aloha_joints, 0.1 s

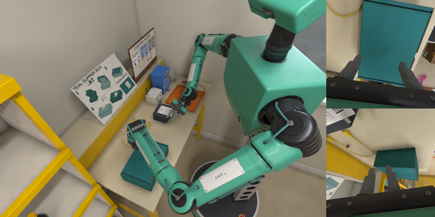R joints 21 68 -79 126 -20 -38 55, 408 -249 1006, 67 33 -66, -65 70 -31, 24. L joints 54 13 -73 82 52 -87 126, 594 -14 1037, 7 -5 -100, -89 46 -8, 82. Torso joints 914. Base. Camera 446 530 1931, 0 -69 -73, -100 7 -6
[0.945, 0.224, -1.274, 1.425, 0.910, -1.523, 2.194, 0.74, 0.372, 1.195, -1.386, 2.196, -0.354, -0.667, 0.961, 0.22, 0.914, 0.000, 0.000, 0.000]

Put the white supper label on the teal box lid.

[0.980, 0.172, -1.258, 1.329, 0.947, -1.553, 2.152, 0.74, 0.337, 1.174, -1.404, 2.226, -0.412, -0.866, 0.888, 0.22, 0.914, 0.000, 0.000, 0.000]
